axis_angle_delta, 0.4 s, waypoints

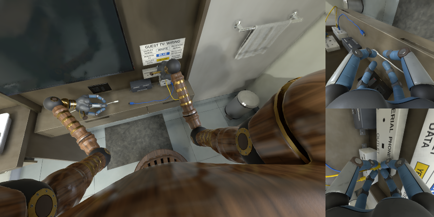R 741 -196 158, 61 1 -79, 58 -69 43, 17, tips 0 -21 177, 16 0 175, 0 16 175, -22 1 178. L 630 304 69, 18 -68 -71, -81 30 -50, 32, tips 0 26 179, 25 0 178, 0 -26 179, -26 0 179. Base. Camera 97 -15 870, 44 -12 -89, -26 -97 0

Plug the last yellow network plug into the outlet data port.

right position: 0.1 0.2 0.0; rotation: -0.10 -0.20 -0.97 1.7; gripper: 0.2; thumb: 0.0 0.4 -0.2; index: -0.2 0.0 -0.1; middle: 0.0 0.0 0.0; ring: 0.8 -0.4 -0.4
left position: 0.0 0.0 0.0; gripper: 3.3; thumb: 0.0 0.0 0.0; index: 0.1 0.0 0.0; middle: 0.0 0.0 0.0; ring: 0.0 0.0 0.0
base: 0.0 0.0 0.0
